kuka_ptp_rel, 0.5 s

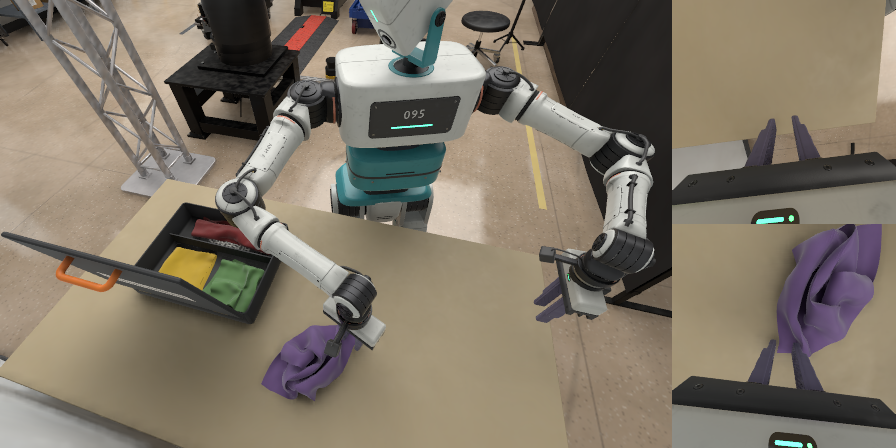R joints 78 34 -88 82 -99 84 92, 526 -185 22, 0 0 -100, -69 -72 0, 30. L joints 79 45 -79 86 82 -93 -71, 522 270 82, 0 0 -100, -93 36 0, 30. Torso joints 396. Base. Camera 746 -230 780, -61 4 -79, 10 99 -2

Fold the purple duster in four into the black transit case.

R: PTP_REL {A1 -0.96, A2 0.55, A3 -0.37, A4 0.59, A5 -0.65, A6 -0.99, A7 0.17}
L: PTP_REL {A1 0.01, A2 -0.05, A3 -0.01, A4 -0.07, A5 0.00, A6 -0.01, A7 -0.02}
